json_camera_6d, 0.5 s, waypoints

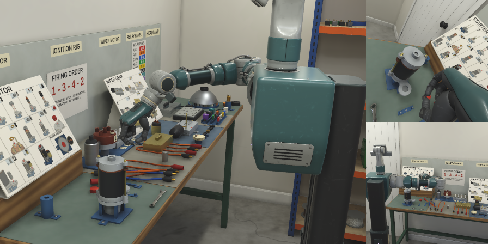R -159 73 1388, -4 96 28, -89 10 -46, 0, tips 18 35 106, 19 55 108, 7 44 63, -10 43 56, -22 42 51. Base. Camera 656, 4 -96 -28
{"arm": {"position": [-0.159, 0.073, 1.388], "rotation": [0.464, 0.270, -0.844, -0.885, 0.097, -0.455], "gripper": 0.000, "thumb": [0.018, 0.035, 0.106], "index": [0.019, 0.055, 0.108], "middle": [0.007, 0.044, 0.063], "ring": [-0.010, 0.043, 0.056], "little": [-0.022, 0.042, 0.051]}, "base": [0.000, 0.000, 0.000]}

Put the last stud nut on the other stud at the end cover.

{"arm": {"position": [-0.163, 0.081, 1.344], "rotation": [0.869, 0.171, -0.464, -0.493, 0.226, -0.840], "gripper": 0.000, "thumb": [0.018, 0.039, 0.105], "index": [0.020, 0.050, 0.106], "middle": [0.007, 0.045, 0.063], "ring": [-0.010, 0.043, 0.056], "little": [-0.021, 0.041, 0.052]}, "base": [0.000, 0.000, -0.001]}
